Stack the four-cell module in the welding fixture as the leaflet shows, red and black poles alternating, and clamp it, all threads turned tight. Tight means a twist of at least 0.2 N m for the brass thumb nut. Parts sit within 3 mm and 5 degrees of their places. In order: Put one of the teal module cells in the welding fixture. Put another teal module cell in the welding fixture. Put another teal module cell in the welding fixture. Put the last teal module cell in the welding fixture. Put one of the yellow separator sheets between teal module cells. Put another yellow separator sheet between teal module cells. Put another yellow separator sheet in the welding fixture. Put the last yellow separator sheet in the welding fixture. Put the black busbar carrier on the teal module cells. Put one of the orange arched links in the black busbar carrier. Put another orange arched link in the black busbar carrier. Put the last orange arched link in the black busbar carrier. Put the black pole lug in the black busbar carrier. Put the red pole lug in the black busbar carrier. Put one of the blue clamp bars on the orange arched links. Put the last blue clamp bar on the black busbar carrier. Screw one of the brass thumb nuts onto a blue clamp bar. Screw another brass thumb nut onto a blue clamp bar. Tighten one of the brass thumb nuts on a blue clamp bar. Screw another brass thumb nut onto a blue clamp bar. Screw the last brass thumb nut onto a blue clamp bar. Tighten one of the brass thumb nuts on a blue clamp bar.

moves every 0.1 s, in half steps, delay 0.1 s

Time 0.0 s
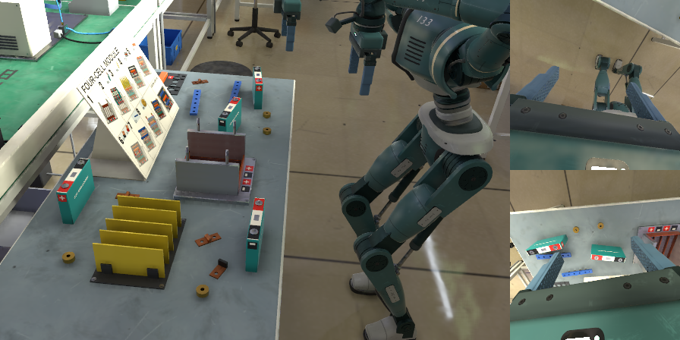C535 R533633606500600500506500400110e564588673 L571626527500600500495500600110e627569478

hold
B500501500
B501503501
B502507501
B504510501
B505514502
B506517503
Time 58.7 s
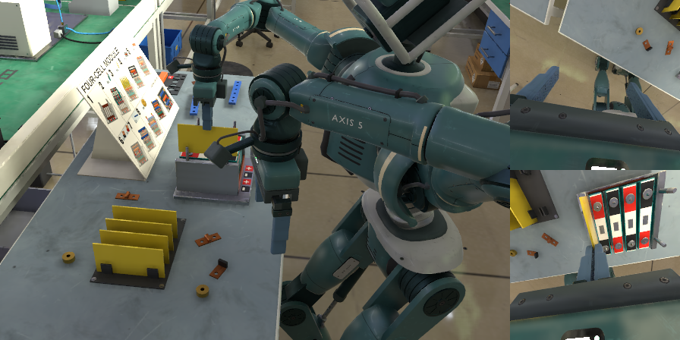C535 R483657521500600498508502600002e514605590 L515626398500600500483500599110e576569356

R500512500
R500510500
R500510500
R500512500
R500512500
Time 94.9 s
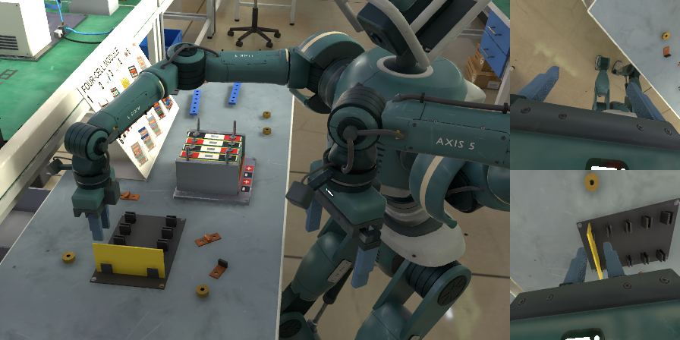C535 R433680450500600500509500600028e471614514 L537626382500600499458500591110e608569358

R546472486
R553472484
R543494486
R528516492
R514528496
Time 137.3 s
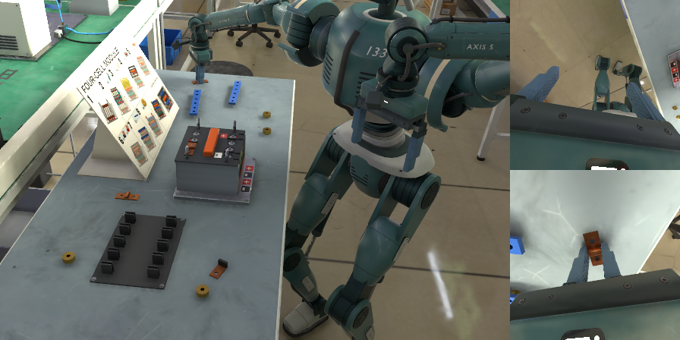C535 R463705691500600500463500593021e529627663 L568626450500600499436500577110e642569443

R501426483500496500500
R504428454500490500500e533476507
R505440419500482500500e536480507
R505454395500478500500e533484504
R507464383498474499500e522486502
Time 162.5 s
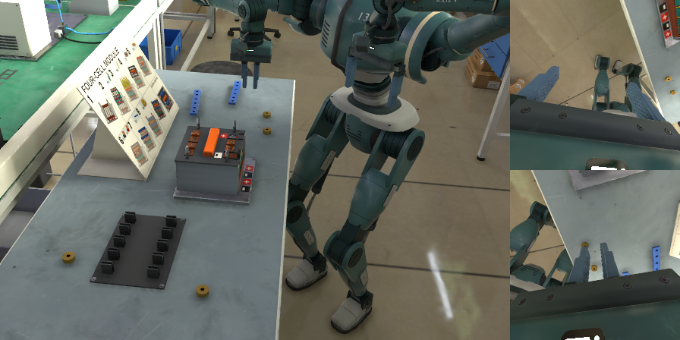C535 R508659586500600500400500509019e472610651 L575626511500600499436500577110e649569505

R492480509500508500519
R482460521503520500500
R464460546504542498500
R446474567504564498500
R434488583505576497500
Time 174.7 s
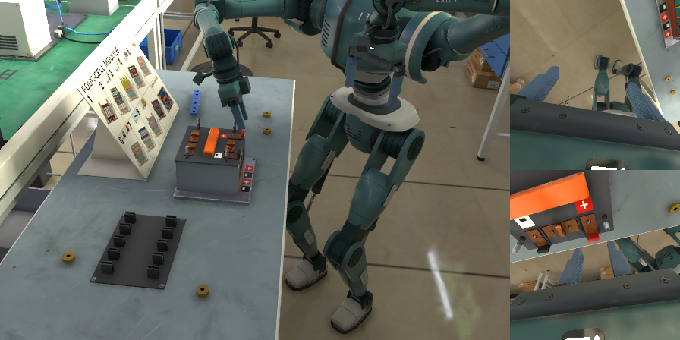C535 R504667549530595498509499600040e476615624 L575626511500600500436500577110e649569505

R463486589501456508500
R452510611499446510500
R448520618498440512500
R446526621497440510500
R444528623497438510500
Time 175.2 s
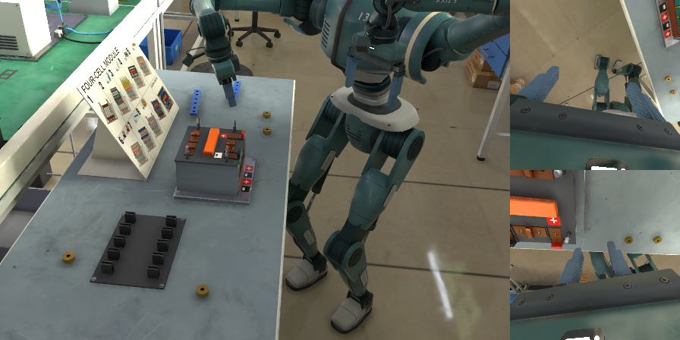C535 R494663572522597507471500596040e472613642 L575626511500600500436500577110e649569505

R444528623497438510500
R446528621495440509500e519506618
R446528621494440508500e531504622
R446528621492438509500e542504621
R447526620492438509500
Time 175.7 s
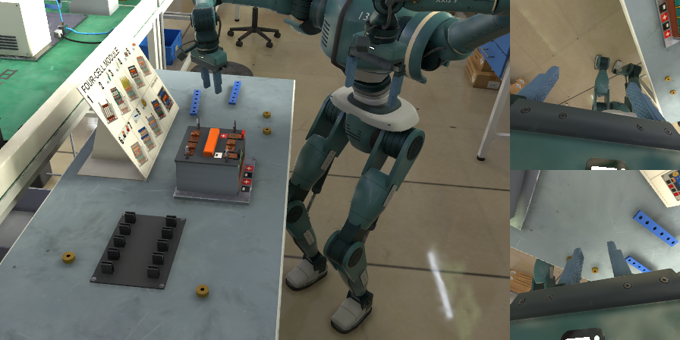C535 R479670604509599510425500566040e476616673 L575626511500600500436500577110e649569505

R448524618492438506500
R448526615492440504500
R450530610492442504500
R459544596493450502500
R468556572494460501500
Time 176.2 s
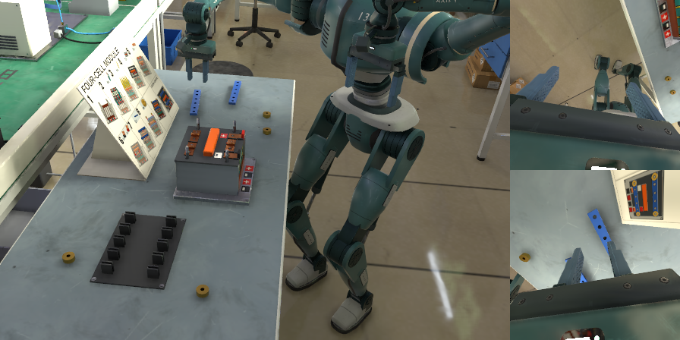C535 R467677631501600504402500522040e493617702 L575626511500600500436500577110e649569505

R481566541497478500500
R493568515
R500556500500498500500
R500538497
R500518500
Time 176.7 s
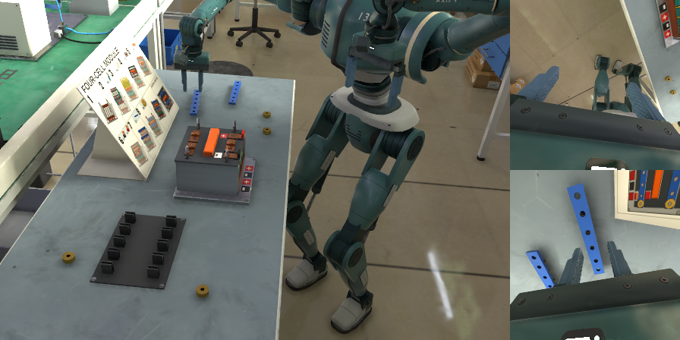C535 R461693644500600500400500498040e497618706 L575626511500600500436500577110e649569505

hold
hold
hold
R503488487
R506476474
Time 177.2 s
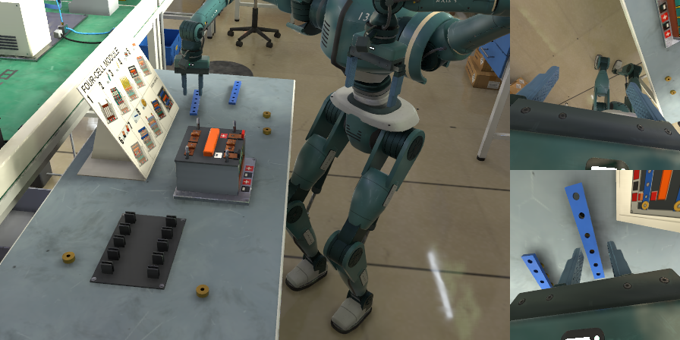C535 R461696644500600500400500498040e497618706 L575626511500600499436500577110e649569505

R510470464499500502500
R510474464
R509496474
R506520484
R504528493
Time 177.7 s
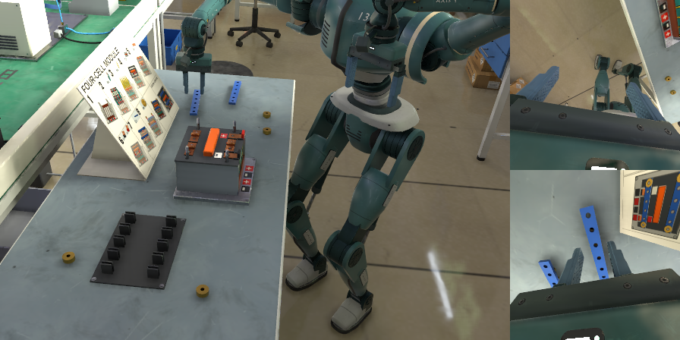C535 R464691636499600500400499498040e494618703 L575626511500600499436500577110e649569505

R500524497
R500514500
hold
hold
hold
R500488513
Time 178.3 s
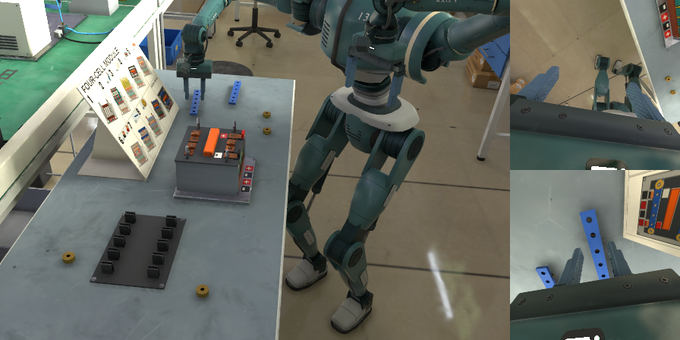C535 R464695636499600500400499498040e492619702 L575626511500600499436500577110e649569505

R499476526
R500470534
R499476536501500498500
R498498527
R498520514
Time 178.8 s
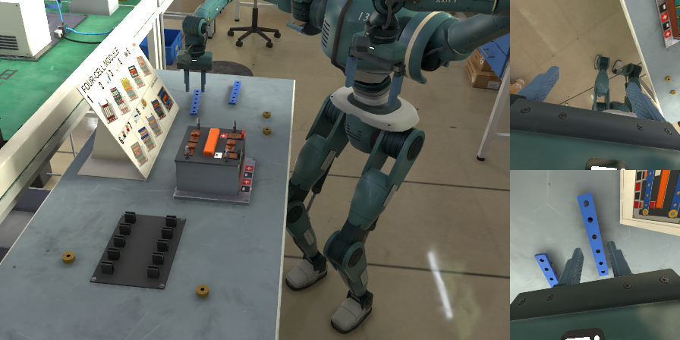C535 R464690642500600500400500498040e497617707 L575626511500600499436500577110e649569505

R501528506
R500524503
R500514500
hold
hold
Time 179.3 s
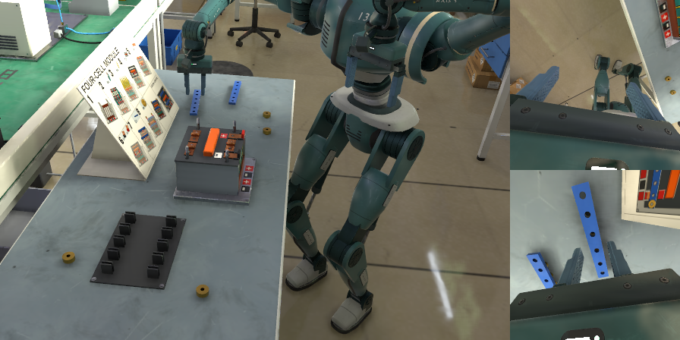C535 R464695644500600500400500498040e497618707 L575626511500600499436500577110e649569505

hold
R500522500
R500540500
R500544500
R498532499499500502460
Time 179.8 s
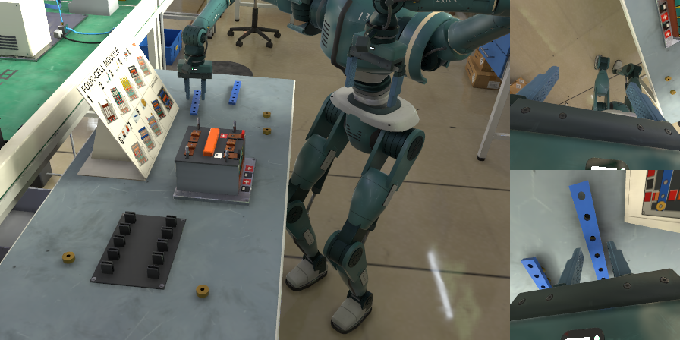C535 R464701644500600500400500498040e496618706 L575626511500600499436500577110e649569505

R498518499
R500506500
hold
R500496500
R500476497
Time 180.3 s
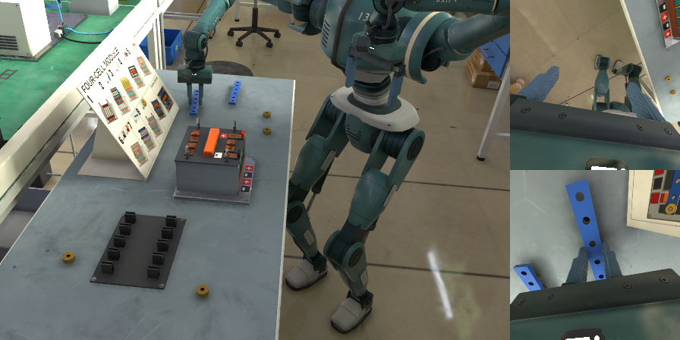C535 R464704644499600500400499498023e495619705 L575626511500600499436500577110e649569505

R499452489
R494428466
R488416440500502500500
R482420412e450498448 Le500500500
R480432400501504498500
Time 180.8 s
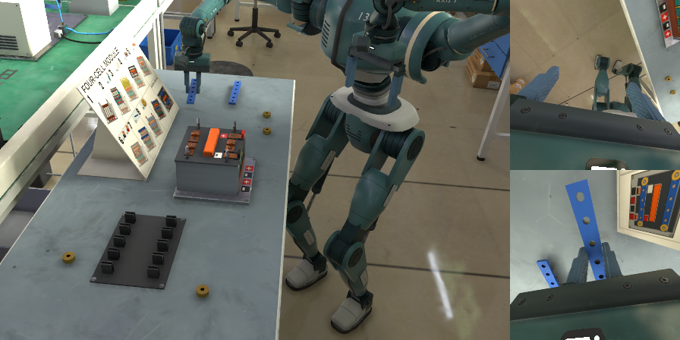C535 R462690637499600500400499499023e494618703 L575626511500600499436500577110e649569505

R476442391500504500500
R479452388500504500500
R481458385
R487460382500502500500
R495460381500504500500
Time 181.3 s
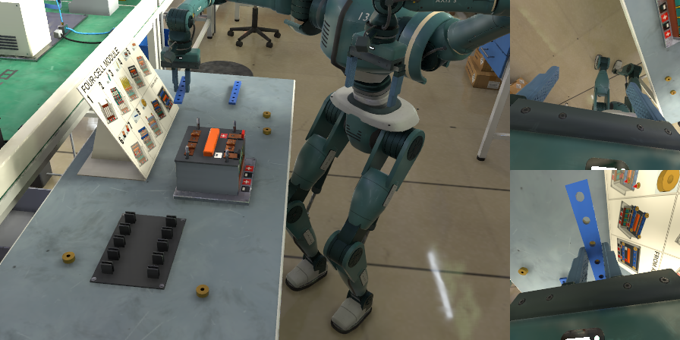C535 R456675606500600501400500502023e478617680 L575626511500600499436501577110e649569505

R505458382
R515460385497504500500e482480394
R521460385e491476396
R527460387500502500500
R532460386500502500500
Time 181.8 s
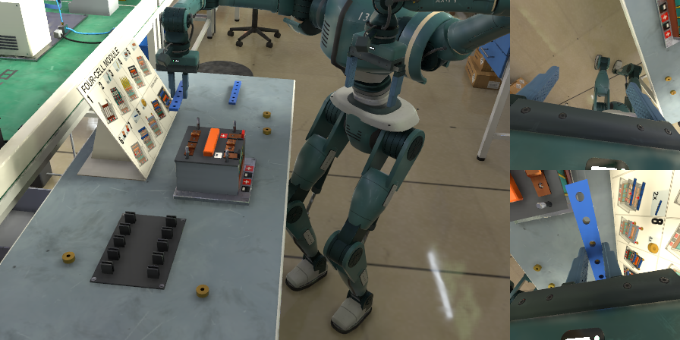C535 R459664575500600500400500505023e472613651 L575626511500600499436501577110e649569505

R537464387500504500500
R540470390
R539488394500504500500
R534512406
R523538435
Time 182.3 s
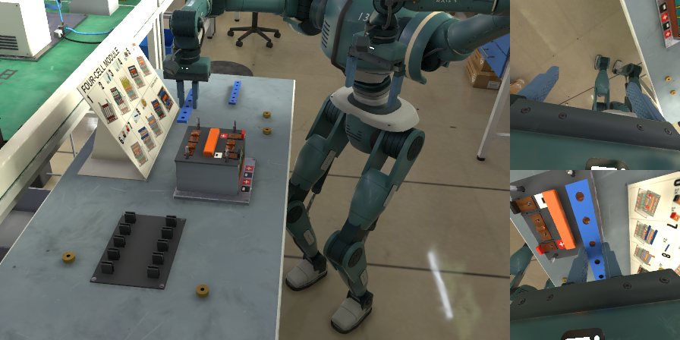C535 R468657549500600501400500508023e477609622 L575626511500600499436501577110e649569505

R513552466
R503550487
R501536496
R500518500
hold
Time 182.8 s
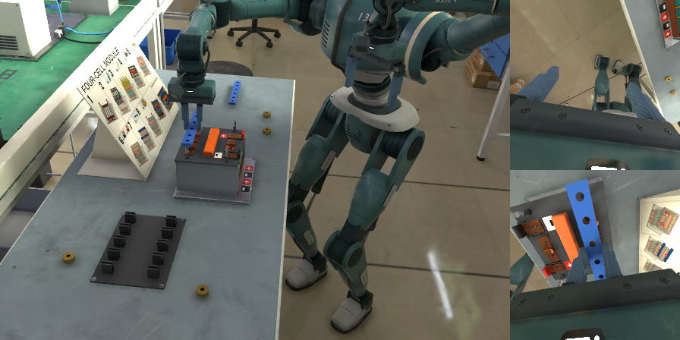C535 R471668539500600501400500509023e481614613 L575626511500600499436500577110e649569505

hold
hold
R500500500
R497502500499502502500
R497506500497502503500
R497508500
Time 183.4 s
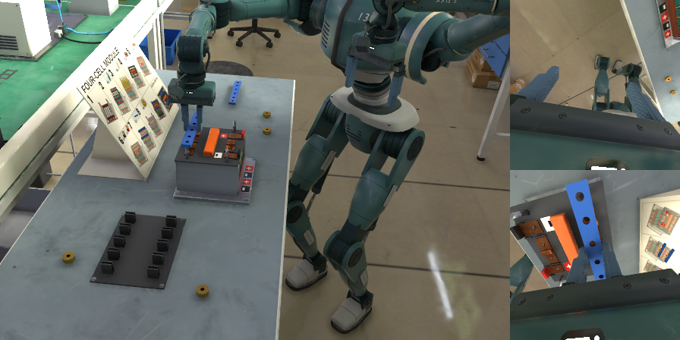C535 R471669539499600500400499509023e481614613 L575626511500600500436500577110e649569505

R499510502
R500510500
R500512500
R500512500
R500510500
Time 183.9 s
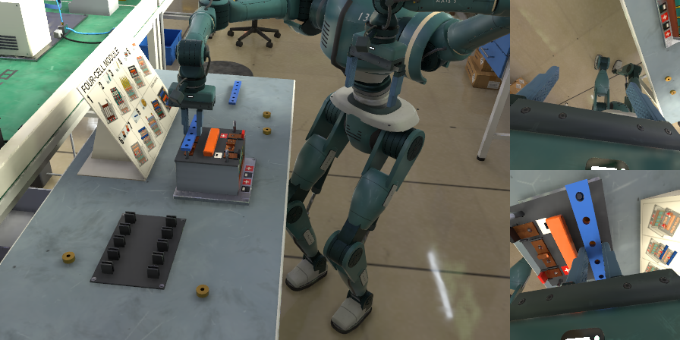C535 R471672539498600500400498509023e480616614 L575626511500600500436500577110e649569505

R500510500
R500512500
R500512500
R500510500
R500508500
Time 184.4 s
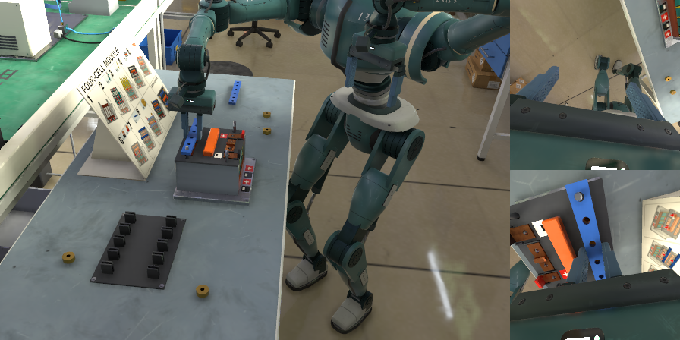C535 R471675539498600499400498509023e480617614 L575626511500600499436500577110e649569505

hold
R500500500
hold
hold
hold
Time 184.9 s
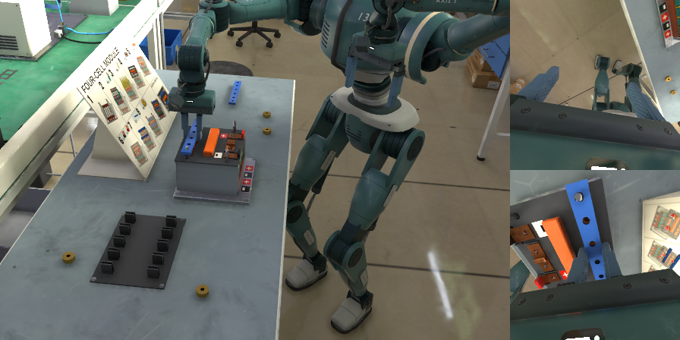C535 R471675539498600499400499509023e480617614 L575626511500600499436500577110e649570505

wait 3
R502502501506498502500
R503502503509498502500
R503504503
R500502500
R499504502
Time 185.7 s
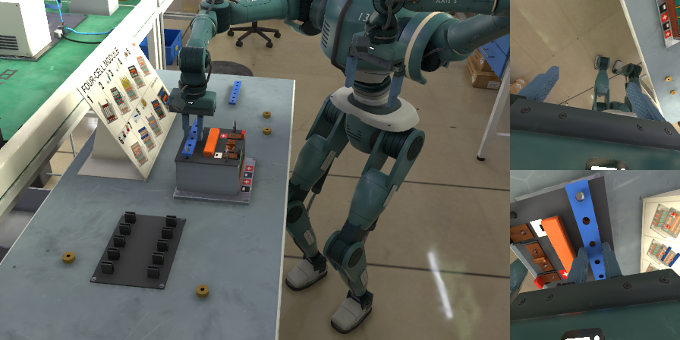C535 R471675539497600503400497509023e481617612 L575626511500600500436500577110e649569505

hold
hold
R500500500500500500500
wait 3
R500500500500500500512
R500502500
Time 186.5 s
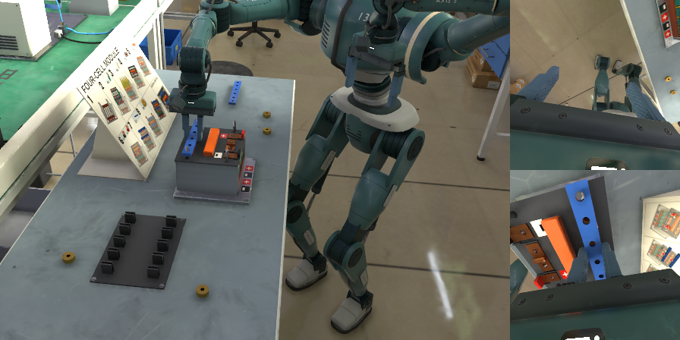C535 R471675539498600502400497509023e481617612 L575626511500600499436500577110e649569505

R500504500
hold
R500498500
R500484500501500498500
R500466500501500496500
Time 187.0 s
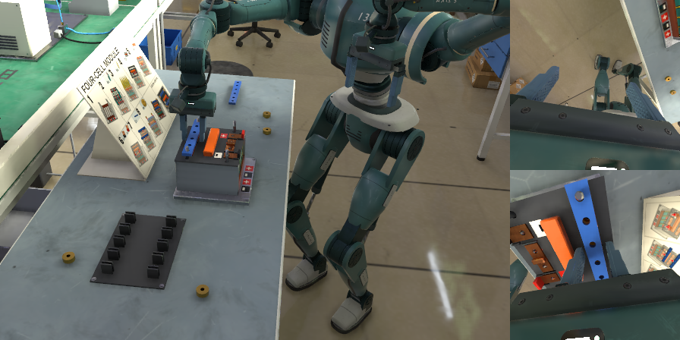C535 R471676539498600502400497509035e481617612 L575626511500600499436500577110e649569505

R502446501
R502432501500500497500
R500434500
R501448498
R501472498
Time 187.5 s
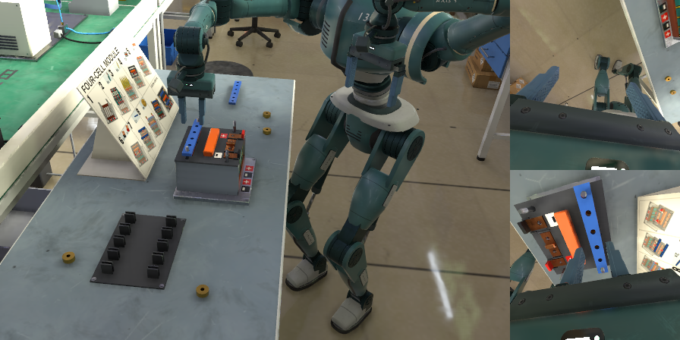C535 R471662539500600502400500509035e481611612 L575626511500600499436500577110e649569505

R500490500
hold
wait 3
B500502498
B501505494
B502509489
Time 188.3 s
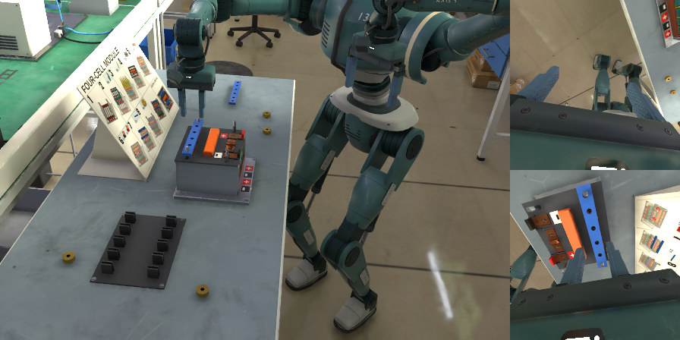C535 R471658539500600502400500509035e482609612 L574626511500600499436500577110e649569505

B503512485
B503516481
B503519476
B504523472
B505526469
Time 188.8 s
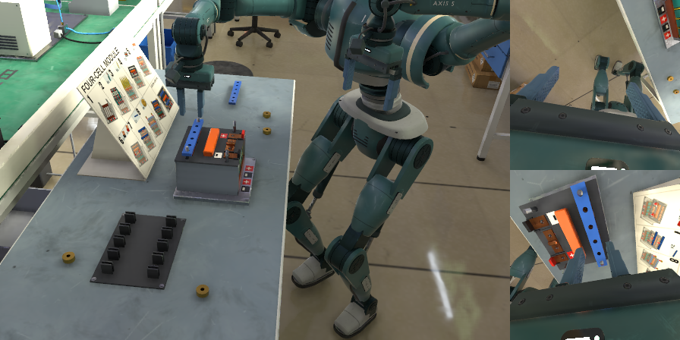C535 R470659541500600502401500515035e485609612 L572626506500600499441501581110e646569496

B506528466
B507530462
B507533459
B507535457
B508537455
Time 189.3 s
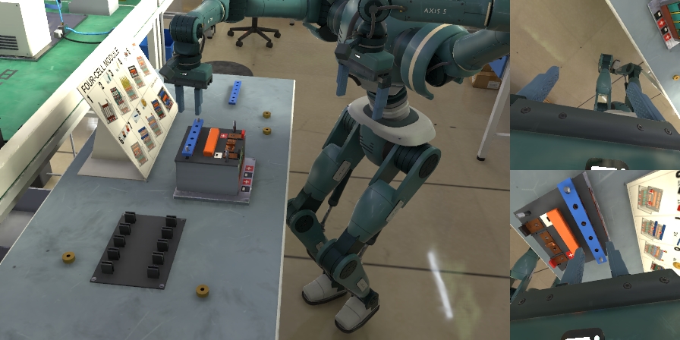C535 R469659544501600502404500528035e493609613 L565626497500600499452501588110e637569476

B509538454
B509538453
B508539451
B508540451
B509540451
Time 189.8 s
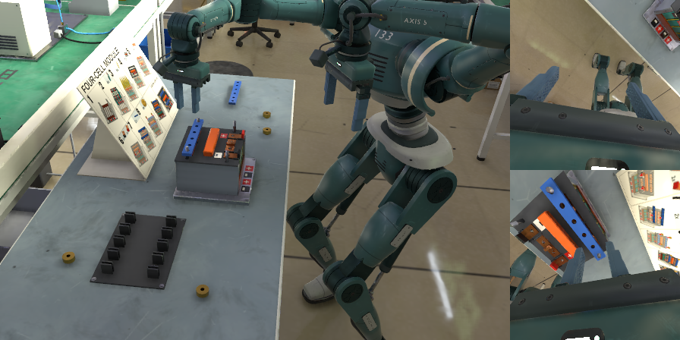C535 R467659548501600502410500544035e503609612 L554626485500600499468500595110e621569453

B509539452
B509538452
B508538453
B508536455
B507534458
